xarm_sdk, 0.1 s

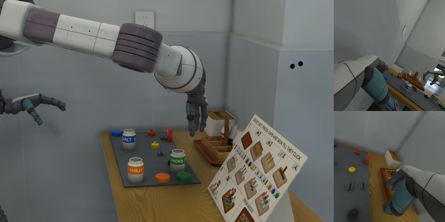R 667 -444 144, 1 0 -100, 92 38 1, 50, tips 22 23 153, 34 93 154, 9 94 154. L 373 115 140, 35 -85 -38, -92 -25 -29, 119, tips 21 14 152, 30 -130 154, 6 -130 154. Base. Camera -662 -1641 672, 68 69 -25, 72 -70 2
right.set_servo_cartesian([666.7, -444.5, 144.4, 179.2, 0.1, 112.5])
right.set_gripper_position(358)
right.move_thumb(21.6, 22.8, 152.9)
right.move_index(34.0, 93.0, 154.4)
right.move_middle(8.9, 93.7, 154.1)
left.set_servo_cartesian([372.9, 115.2, 139.8, -143.2, -61.4, -108.1])
left.set_gripper_position(850)
left.move_thumb(21.4, 13.6, 151.9)
left.move_index(29.9, -129.7, 153.6)
left.move_middle(5.8, -130.2, 154.5)
base.move(0.0, 0.0, 0.0)

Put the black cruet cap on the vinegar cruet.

right.set_servo_cartesian([616.7, -421.8, 128.4, 179.9, 0.0, 106.0])
right.set_gripper_position(360)
right.move_thumb(21.6, 22.7, 152.8)
right.move_index(33.9, 93.1, 154.4)
right.move_middle(8.8, 94.2, 154.1)
left.set_servo_cartesian([372.7, 115.2, 139.7, -143.2, -61.3, -108.0])
left.move_index(29.9, -129.6, 153.6)
left.move_middle(5.8, -130.1, 154.5)
base.move(-0.1, -0.1, 0.0)
